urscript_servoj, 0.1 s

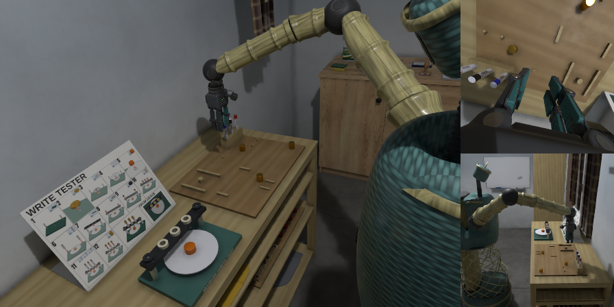R joints 133 36 30 84 -50 -66 21, 848 -371 193, 3 1 -100, -1 100 1, 39. Torso joints 541. Base. Camera 105 595 794, 51 -68 -53, -84 -52 -13
servoj([2.3238, 0.6295, 0.5228, 1.4646, -0.8785, -1.1556, 0.3643])
rq_move(166)
set_torso([0.541])
set_base([0.000, 0.000, 0.0000])

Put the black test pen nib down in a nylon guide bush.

servoj([2.2843, 0.6493, 0.5240, 1.3551, -0.8716, -1.2132, 0.2691])
set_base([0.000, 0.000, 0.0003])
